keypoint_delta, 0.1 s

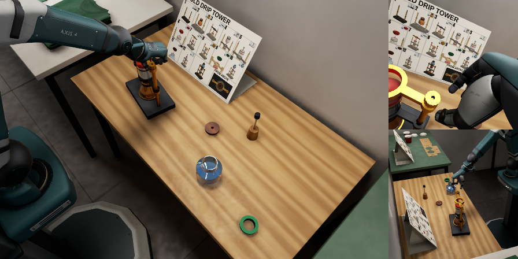R -136 690 742, -14 96 26, 88 0 47, 20, tips 15 23 124, 16 72 126, 7 43 74. Base. Camera 966, 0 82 57, 100 0 0

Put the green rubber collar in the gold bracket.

R515499458501503495513502496t500496500i500504500m500500499 B500500500
